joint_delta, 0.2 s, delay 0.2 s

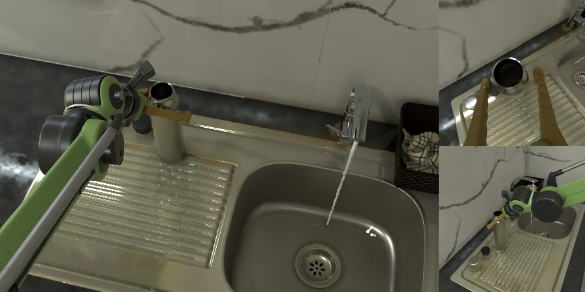R joints -6 7 120 -21 54 -147, 760 5 174, 60 -22 -77, -35 -94 0, 96. Torso joints 136. Camera 107 -288 1103, 52 14 -84, 24 -97 -2

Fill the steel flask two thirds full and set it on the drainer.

R500500499500501500460
